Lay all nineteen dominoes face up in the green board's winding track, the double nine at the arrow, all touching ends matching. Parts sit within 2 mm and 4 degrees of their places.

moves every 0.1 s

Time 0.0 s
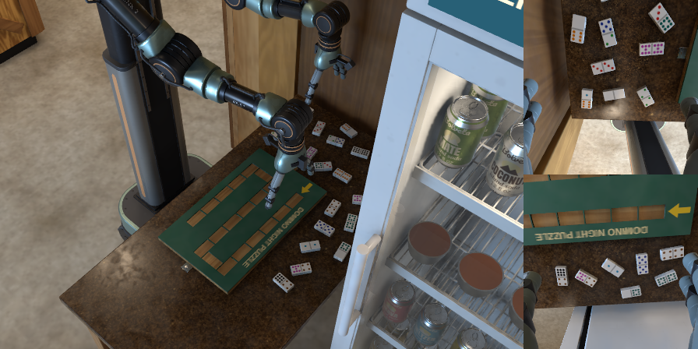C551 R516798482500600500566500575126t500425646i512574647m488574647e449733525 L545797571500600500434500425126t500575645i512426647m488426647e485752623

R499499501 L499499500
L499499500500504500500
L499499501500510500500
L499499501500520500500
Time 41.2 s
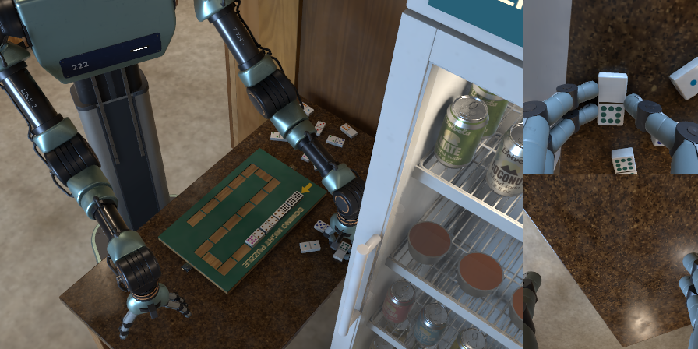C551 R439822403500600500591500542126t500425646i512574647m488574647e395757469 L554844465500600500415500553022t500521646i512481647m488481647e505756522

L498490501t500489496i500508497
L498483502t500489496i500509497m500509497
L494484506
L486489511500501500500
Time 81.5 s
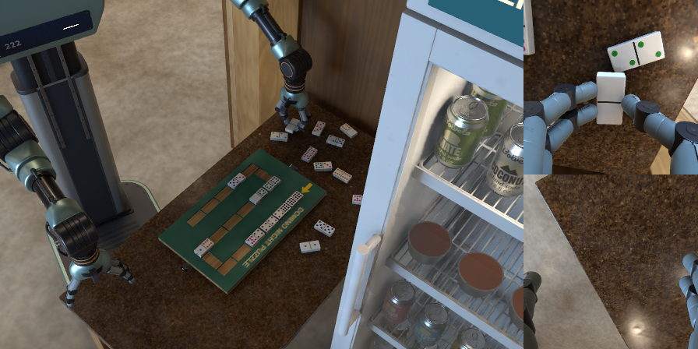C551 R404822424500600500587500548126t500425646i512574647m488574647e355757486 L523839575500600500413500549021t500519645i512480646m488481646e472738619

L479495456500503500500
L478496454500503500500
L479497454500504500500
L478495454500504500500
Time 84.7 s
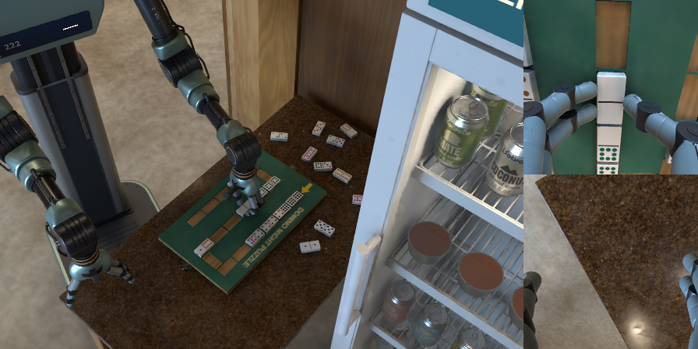C551 R404822424500600500587500548126t500425646i512574647m488574647e355757486 L488841498500600500425500566024t500520645i512479646m488480646e445771564

L499499501t500503500i500496500m500496500
Lt500504500i500495500m500495500
Lt500506500m500495500
hold
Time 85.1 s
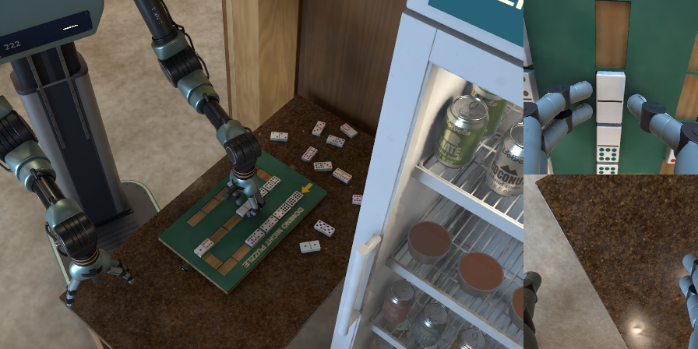C551 R404822424500600500587500548126t500425646i512574647m488574647e355757486 L488841498500600500425500566034t500525645i512475646m488475646e445771564

Li500498500
L499498501
L499491501t500501500
L500485501
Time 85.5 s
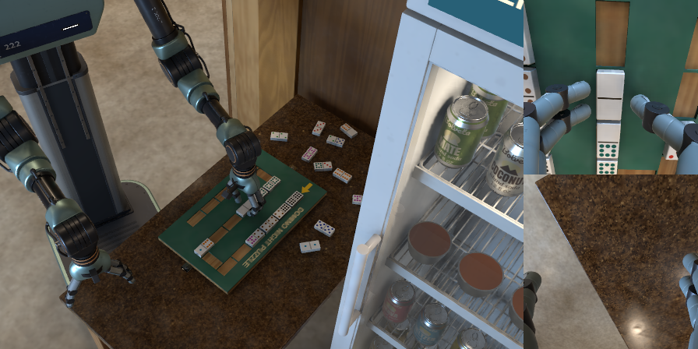C551 R404822424500600500587500548126t500425646i512574647m488574647e355757486 L489839498500600500425500566037t500527645i512473646m488474646e445771564

L504485507500499500500
R499499501 L509488515
L516491524500498500500
L522494533500496500500
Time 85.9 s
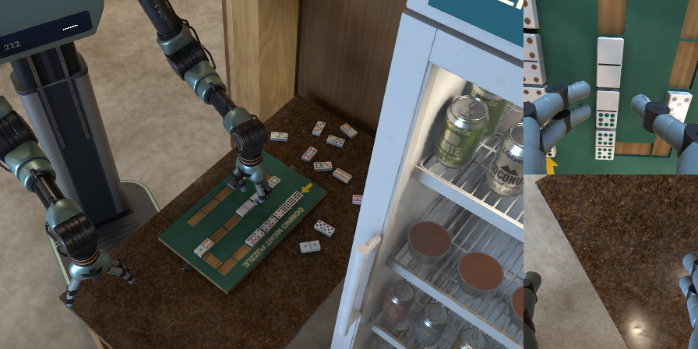C551 R404822424500600500587500548126t500425646i512574647m488574647e355757486 L493835504500600500424500565037t500528645i512473646m488474646e449770571

L527496539500495500500
L530498544500495500500
L530499545500495500500
L530499544500496500500
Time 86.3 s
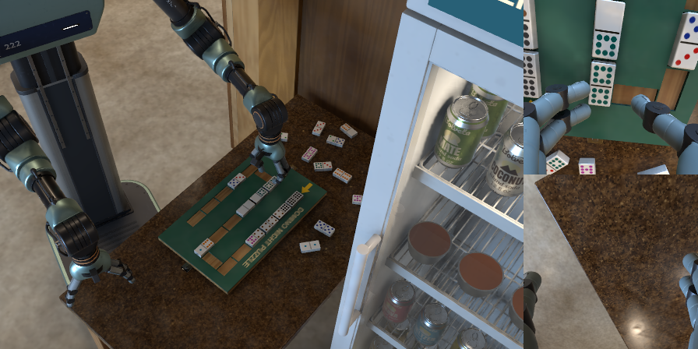C551 R404822424500600500587500548126t500425646i512574647m488574647e355757486 L507834524500600500419500558037t500528645i512473646m488474646e459765586

L530498544500495500500
L530498544500495500500
L530499544500495500500
L530499545500495500500
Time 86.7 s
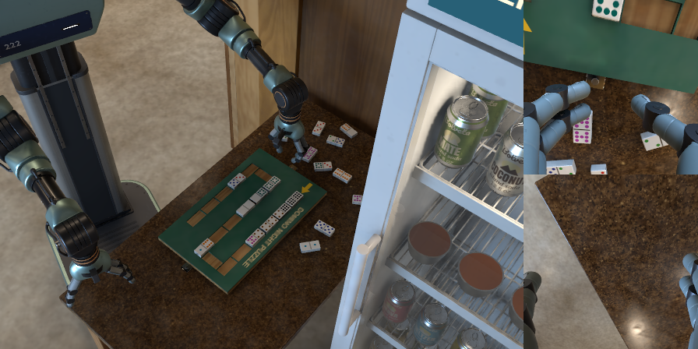C551 R404822424500600500587500548126t500425646i512574647m488574647e355757486 L520834543500600500415500552037t500528645i512473646m488474646e468755599

L530498545500496500500
L531498546500496500500
L530499544500495500500
L529499543500495499500
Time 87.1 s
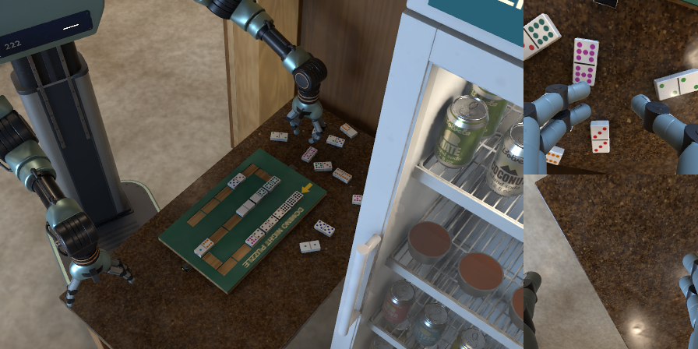C551 R404822424500600500587500548126t500425646i512574647m488574647e355757486 L532834559499600500412499547037t500528645i512473646m488474646e474746606

L528499541500495499500
L524501537500496500500
L518502528500497500500
L512502519
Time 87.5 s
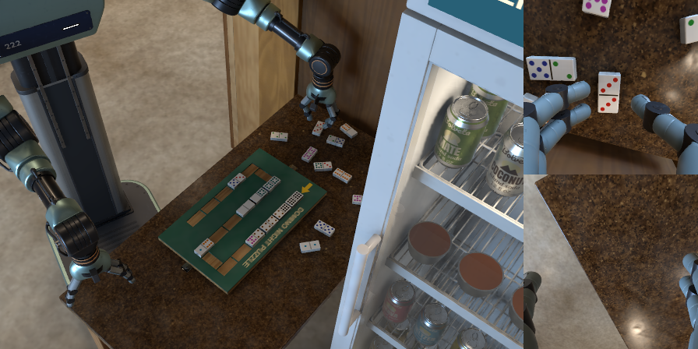C551 R404822424500600500587500548126t500425646i512574647m488574647e355757486 L544835576499600500409500541037t500528645i512473646m488474646e477742605

L505500510
hold
hold
hold
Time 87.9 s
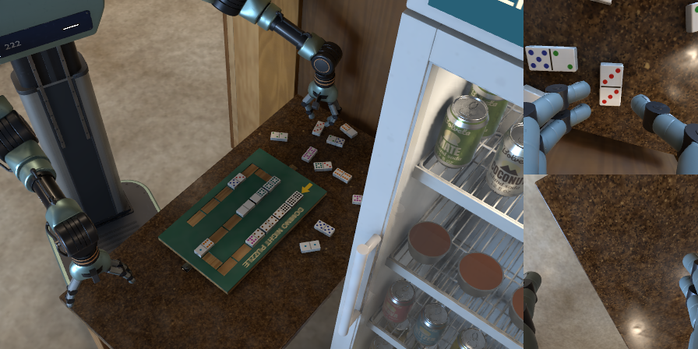C551 R404822424500600500587500548126t500425646i512574647m488574647e355757486 L544835577500600500409500541037t500528645i512473646m488474646e478742604

L499508500500499499500t500497500i500503500m500502500
L499518500i500501500
L498520499t500498500i500502500m500502500
L498515500t500498500m500502500
